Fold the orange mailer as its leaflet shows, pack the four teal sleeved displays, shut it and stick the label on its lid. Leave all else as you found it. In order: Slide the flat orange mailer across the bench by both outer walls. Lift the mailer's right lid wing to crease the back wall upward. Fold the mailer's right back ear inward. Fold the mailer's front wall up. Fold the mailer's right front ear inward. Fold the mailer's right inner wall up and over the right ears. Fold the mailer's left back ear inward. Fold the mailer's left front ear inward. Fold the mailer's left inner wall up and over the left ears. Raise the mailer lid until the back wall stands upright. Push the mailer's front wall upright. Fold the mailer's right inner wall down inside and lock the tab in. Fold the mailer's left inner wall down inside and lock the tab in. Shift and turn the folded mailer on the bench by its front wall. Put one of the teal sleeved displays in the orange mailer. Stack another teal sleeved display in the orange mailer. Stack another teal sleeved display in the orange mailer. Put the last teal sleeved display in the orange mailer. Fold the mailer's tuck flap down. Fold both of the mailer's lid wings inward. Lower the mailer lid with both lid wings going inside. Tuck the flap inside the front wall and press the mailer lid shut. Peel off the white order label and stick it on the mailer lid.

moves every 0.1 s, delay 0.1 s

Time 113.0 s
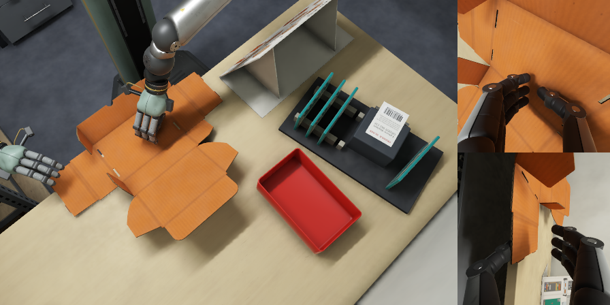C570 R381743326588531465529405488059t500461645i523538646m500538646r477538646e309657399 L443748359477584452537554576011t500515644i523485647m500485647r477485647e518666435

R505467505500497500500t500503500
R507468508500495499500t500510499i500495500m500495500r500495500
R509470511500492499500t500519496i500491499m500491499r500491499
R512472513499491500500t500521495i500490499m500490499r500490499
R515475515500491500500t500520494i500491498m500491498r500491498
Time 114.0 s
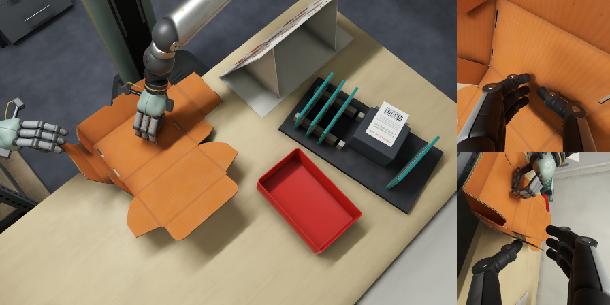C570 R396717340595531491531405497039t500472645i523528646m500528646r477528646e311639404 L443748359477584452537554576011t500515644i523485647m500485647r477485647e518666435

R523495520500494501500t500508499
R522496517500495502500t500508498i500497499m500497499r500497499
R521498513500497504500t500508498i500496499m500496499r500496499
R520500510500499506500t500507498i500496499m500496499r500496499
R520502510500500506500t500506499i500496500m500496500r500496500
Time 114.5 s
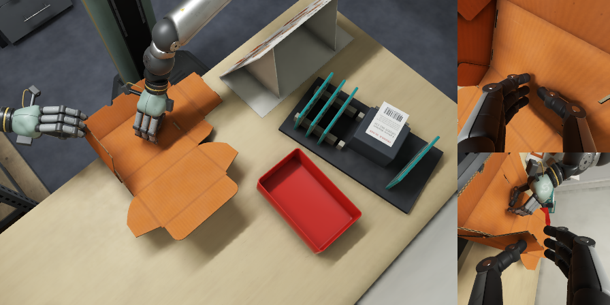C570 R408716348593537498537407500024t500481643i523524645m500523645r477523645e312635402 L443748359477584452537554576011t500515644i523485647m500485647r477485647e518666435

R520504510500500506500t500506499i500496500m500496500r500496500
R519507510500500507500t500506499i500496500m500496500r500496500
R517509510500500508500t500506498i500495499m500495499r500495499
R516511510500500508500t500506498i500495499m500495499r500495499
R515512510500500508500t500503500
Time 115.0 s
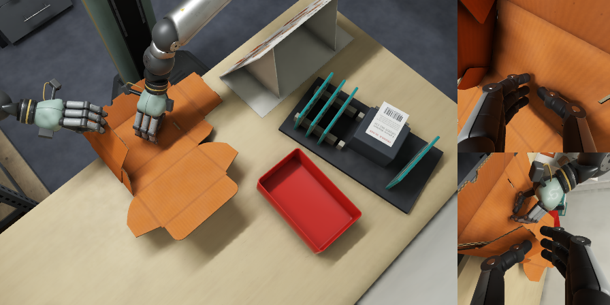C570 R419721353586551498551414499008t500491640i523517645m500517645r477517645e315634397 L443748359477584452537554576011t500515644i523485647m500485647r477485647e518666435

R513514509500500508500t500503500i500496500m500496500r500496500
R511516507500500510500t500499501i500498500m500498500r500498500
R509518505500500511500t500486506i500502502m500503502r500502502
R507518504499500511500t500482507
R504516503499500509500t500481507
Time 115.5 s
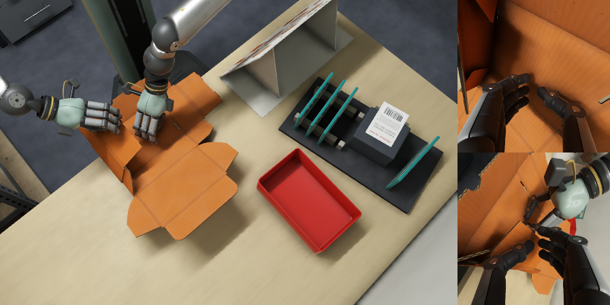C570 R424731355575566498566425499015t500485644i523517646m500517646r477517646e318636389 L443748359477584452537554576011t500514644i523485647m500485647r477485647e518666435

R501512501500500507500t500484505
R499506500500500504500t500487503r500501500
Rt500488502
Rt500488502
hold
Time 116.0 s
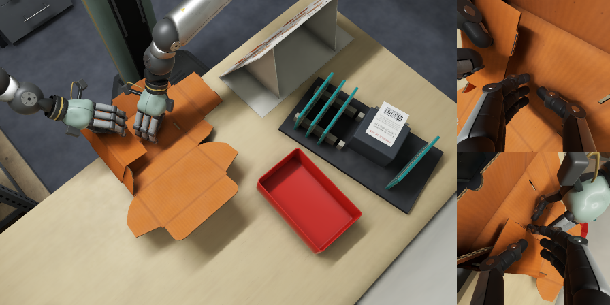C570 R424733355572569498569428499020t500480646i523517647m500518647r477518646e319637386 L443748359477584452537554576011t500514644i523485647m500485647r477485647e518666435

hold
hold
R497503500 L499507504
Rt500490501e499503498 Le499503500
hold
Re502498494 Le498500500
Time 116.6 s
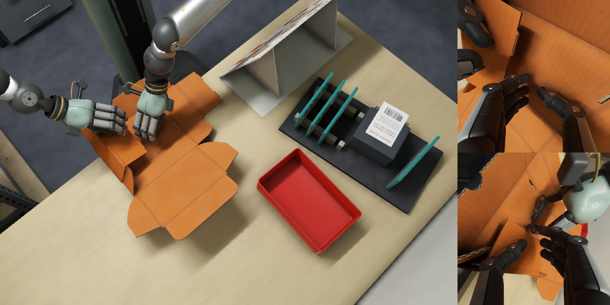C570 R424733355572569498569428499021t500479645i523517647m500518647r477518646e318637386 L443748359477584452537554576011t500514644i523485647m500485647r477485647e518665435

Re503495492 Le498499499
R497504500e504494491 L499508504e497498499
Re504495491 Le497498500
Rt500492501e504494491 Le497498500
Re504493490 Le496497500
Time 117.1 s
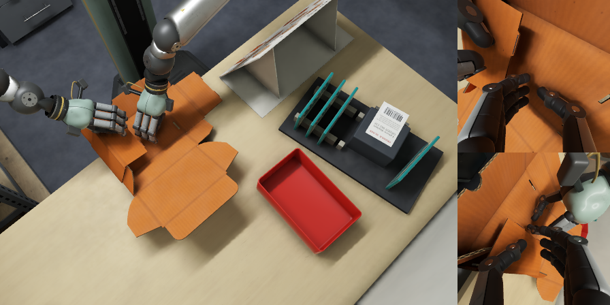C570 R425733355572570498570428499021t500479645i523517647m500518647r477518646e320633381 L443748359477584452537554576011t500514644i523485647m500485647r477485647e517662435

Re505493489 Le496496500
Rt500492501e505492489 Le495496500
Rt500493501e506493489 Le495496500
R497504500e506493489 L500508504e495496500
Re506494490 Le495497501
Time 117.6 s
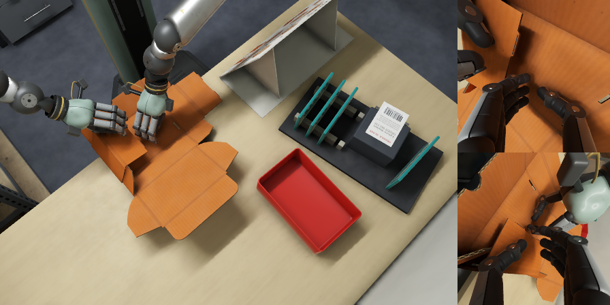C570 R425733355572570498570428499021t500479645i523517647m500518647r477518646e323629376 L443748359477584452537554576011t500514644i523485647m500485647r477485647e516658435

Rt500493501e506494490 Le494497501
Re506494490 Le494496501
Rt500494501e507494490 Le493496501
Re507493490 Le493496501
R497503500e507494490 Le493496501
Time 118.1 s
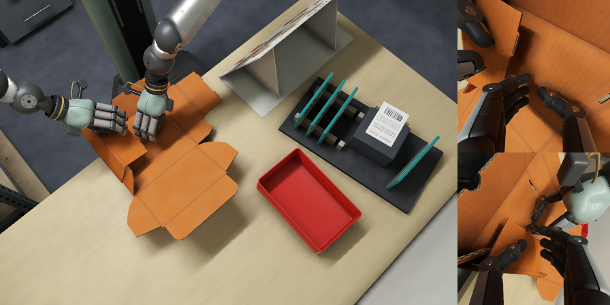C570 R424733355572570498570428499021t500480645i523517647m500518647r477518646e326625371 L443748359477584452536554576011t500514644i523485647m500485647r477485647e513654436

Re507495492 Le492496501
Re507495492 Le492496501
Rt500494501e507495492 L500508505e492497501
Rt500495501e507496493 Le492497502
Re508495493 Le490496502
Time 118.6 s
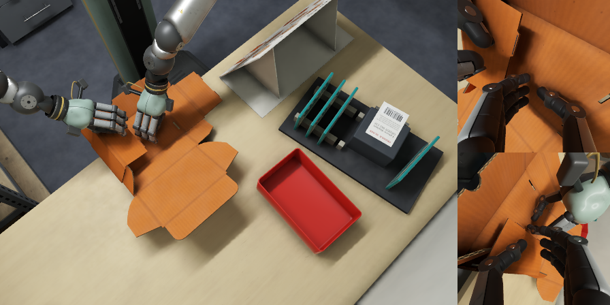C570 R425733355572570498570428499021t500480645i523517647m500518647r477518646e329621367 L443748359477584452536554576011t500514644i523485647m500485647r477485647e510649436

Re507496493 Lt500520505e490497502
Re506497495 Le492499501
R497502500t500495501e504498497 Le494500501
Re503499498 L500507504
hold
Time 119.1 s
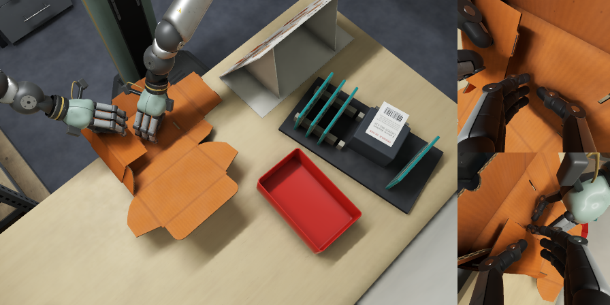C570 R424733355572570498570428499020t500480645i523517647m500518647r477518646e332619364 L442748359477584452536554576011t500514643i523485647m500485647r477485647e508647437

Rt500495501
hold
hold
R494494497501500500500 Lt500521506
R491486494501498500500t500496501
R489477491500497500500
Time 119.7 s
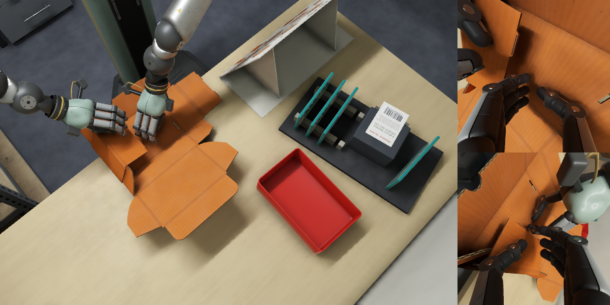C570 R423730354571570500570429499021t500479645i523517647m500518647r477518646e330616365 L442748359477584452536554576011t500514644i523485647m500485647r477485647e508646437

R488471489500496500500
R487466486500496501500
R487463485500495503500t500501500i500498500m500498500r500499500 Lt500521505
R491463485499494505500t500504499i500501500m500499500r500499500
R498469486498493507500t500509497i500496499m500496499r500496499
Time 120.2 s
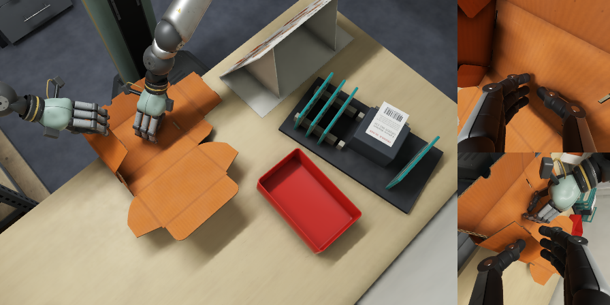C570 R416714348568573505573431505022t500477646i523517647m500517647r477517646e324603373 L442748359477584452536554576011t500514644i523485647m500485647r477485647e508646437

R511483492496491510500t500519492i500491497m500491497r500491497
R521498498495489512500t500527487i500485495m500486495r500486495 L500506505
R527507501494488513500t500497502i500501501m500501501r500501501 L501499506t500522505e503504504
R527510501494489513500t500493504i500503502m500503502r500504502 L504491508t500523505i500499500m500499500r500499500e511504508
R522519503495491511500t500488506i500508503m500505502r500507503 L511483511498499500500t500524503i500495500m500495500r500495500e521497510
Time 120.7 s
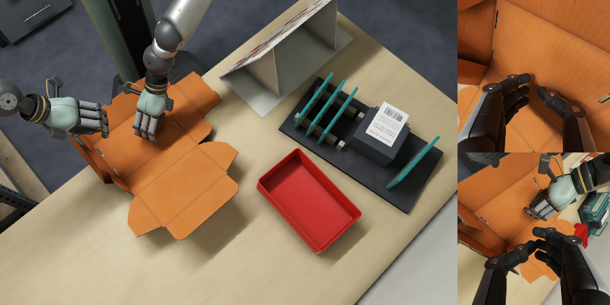C570 R425712344548587510583451526004t500490642i523511645m500512646r477511645e331612364 L443746359477585452537553576020t500523647i523485647m500485647r477485647e510647439

R515530504496494507500 L518477514493499500500t500522501i500492500m500492500r500492500
R508541504 L528477518488498499500t500509498i500489500m500489500r500489500
R502549504499499501500 L537481522485497499500t500496497i500490500m500490500r500490500
R500551502 L540484524483496500500t500490498e542494534
R499550501 L540487523482496500500t500495498i500492500m500492500r500492500e536501538
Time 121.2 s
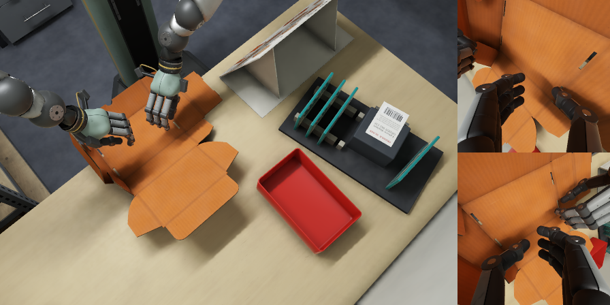C570 R430732345542590510584458533012t500484645i523514646m500514646r477514646e341627357 L458736367480574436534567566046t500538646i523474647m500474647r477474647e532643452

R499538501 L532494517482496498500t500502499i500491500m500491500r500491500e523517537
R500525502 L525501512483495496500t500508499i500489499m500489499r500489499e510528532
R499517502 L518506508484495495500t500508500i500490500m500490500r500490500e498534524
R499513501 L515508506484494494500t500506500e490538520
R500509501 L514510504483493493500e483540517
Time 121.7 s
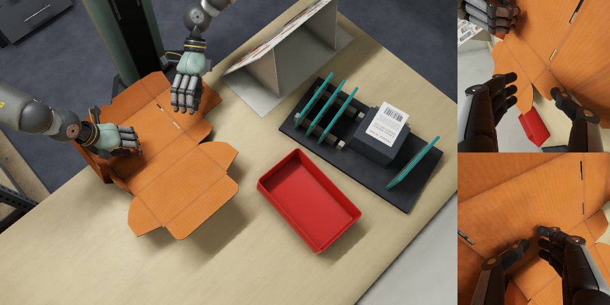C570 R429748345542590509584458533011t500486644i523515646m500514646r477514646e345634357 L473735373490551415533583546061t500540645i523461647m500461647r477461647e537656468

R501509502t500496502 L514511503484494494500e479540516
R502508503t500493503 L512509502487495495500e481533514
Rt500490505 L509506502490496496500e484524510
Rt500488506 L504503502e490514505
Rt500486507 L501500501498499499500e496505501
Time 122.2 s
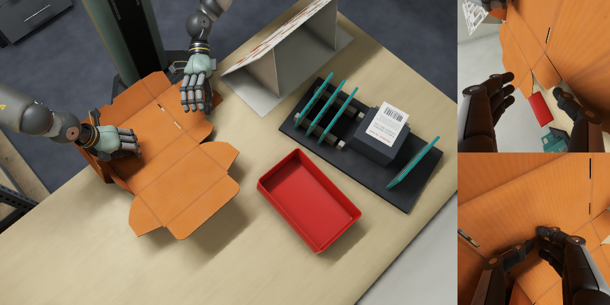C570 R429750344542591509585458533005t500492640i523515646m500514646r477514646e346635356 L480739373502531405537588529065t500542645i523459647m500459647r477459647e529671474

Rt500484507
Rt500483508
Rt500482508
Rt500480508
Rt500479508 L501501500
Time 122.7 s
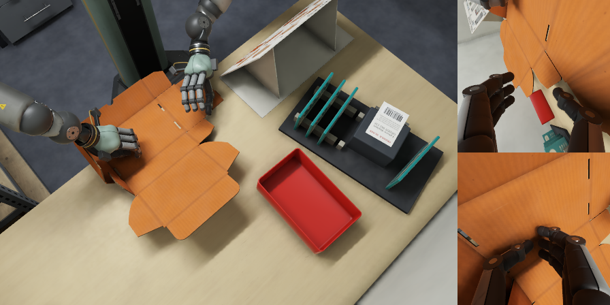C570 R429749344542591509585458533007t500490642i523515646m500514646r477514646e346635356 L480738373503530405537588529065t500542645i523459647m500459647r477459647e529671474

R502508503t500478508
Rt500477507
Rt500476507
Rt500475507
hold
R501507502t500474507 L502500497
R501503502 L505502493e498505506
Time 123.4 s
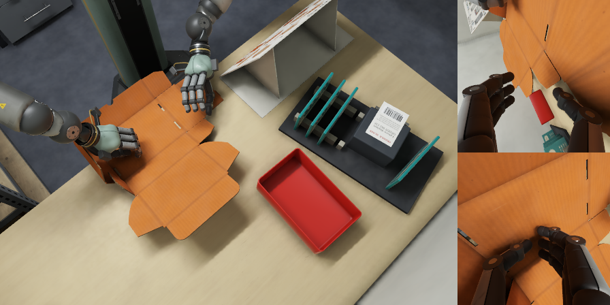C570 R429749345542590509584458533009t500488643i523515646m500514646r477514646e346635356 L480739373503530405537588529065t500542645i523459647m500459647r477459647e529671474

R501501502t500474507 L508504488500500501500e496509509
L509505485e494509506
R498504501t500478505 L506503483e493507500
Rt500480504 L502502484499500500500e492504495
L499500485
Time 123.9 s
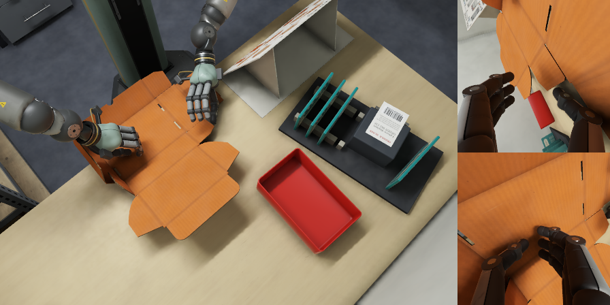C570 R430747345542590509584458533014t500483646i523515646m500514646r477514646e346634356 L484741365503529404537589528065t500542645i523459647m500459647r477459647e526675476

Rt500482503 L497499485
L494496491
Rt500483503 L491492499
Rt500483504 L488488503
Rt500484504 L485486505
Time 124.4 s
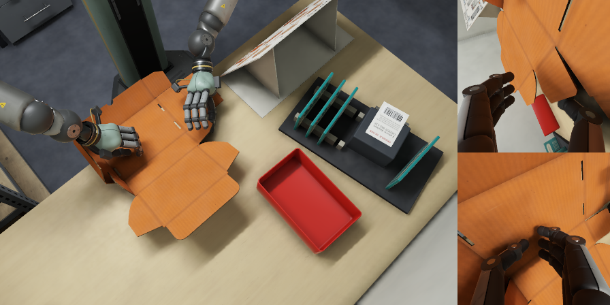C570 R430748345542590509584457533014t500483645i523515646m500514646r477514646e346634356 L481739361502529404537589528066t500543645i523459647m500459647r477459647e524675473

L483485504501502501500
Rt500485504 L482485501503505503500e511488496
L482486497505508505500t500500499
Rt500486503 L481488493507509506500
L481491490508507506500
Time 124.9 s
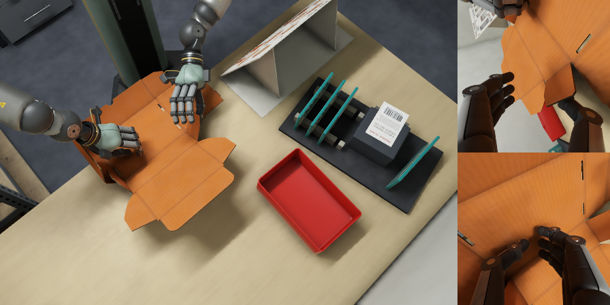C570 R430748345542590509584457533013t500483645i523515646m500514646r477514646e346634356 L471732361493534406535589530066t500543645i523459647m500459647r477459647e529669471

Rt500487503 L481496487506505505500
L482501485t500499500e490498485
Rt500487504 L484505483501501501500
L487506484
L492506488t500498501
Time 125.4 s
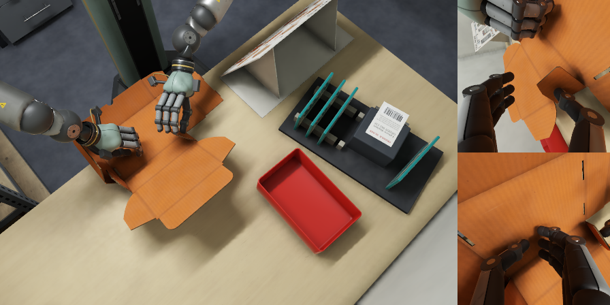C570 R430748345542590509584457533013t500484644i523515646m500514646r477514646e346634356 L461732353485541410532588534066t500543644i523459647m500459647r477459647e523669464

Rt500487504 L496505494
L499502498
hold
Rt500487504
hold
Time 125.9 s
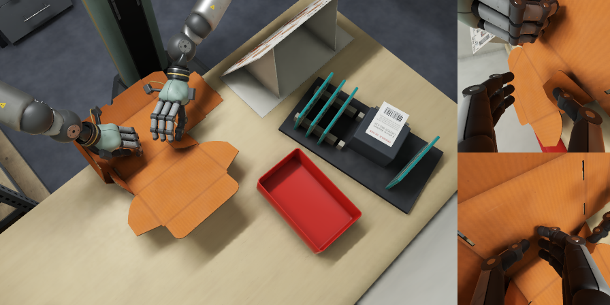C570 R430748345542590509584457533012t500484644i523515646m500514646r477514646e346634356 L460733350485541410532588535065t500542645i523459647m500459647r477459647e521670463

R498504501t500488504 L503497504
R498505501 L508494510t500501500
R498506501 L513490519e520492512
L516486527502500502500e526489517
L515485535504499504500e530487524
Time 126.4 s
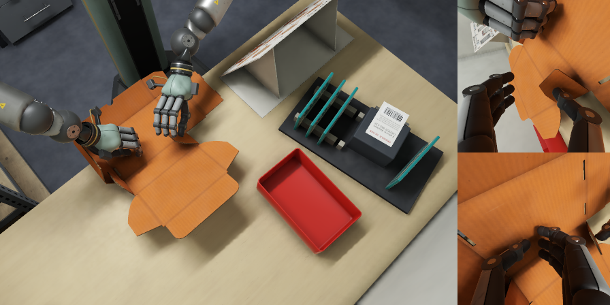C570 R430748345542590509584457533011t500486644i523515646m500514646r477514646e346634356 L464730356485541410532588535065t500542645i523459647m500459647r477459647e529666468

Rt500486505 L510485543506499505500e530487529
L502488549507499505500e525491531
Rt500485505 L495493552506499505500e517497531
L490498552505498504500e510502529
L489499551504498503500e506505528
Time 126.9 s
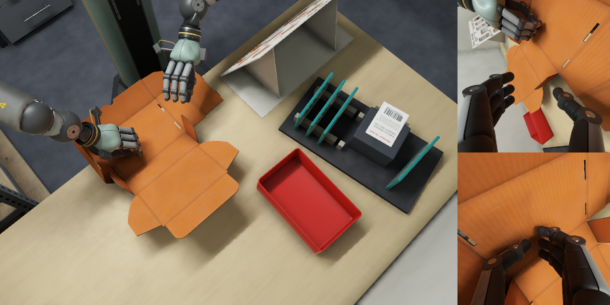C570 R430748345542590509584458533011t500486644i523515646m500514646r477514646e346634356 L466725381483549415523586545065t500542645i523459647m500459647r477459647e541663484

L485504548503498503500e501510525
Rt500484505 L480512544502499502500e492518520
L474520536501499501500e483525513
L469527528e473533515
L467529514500500500500e467534512
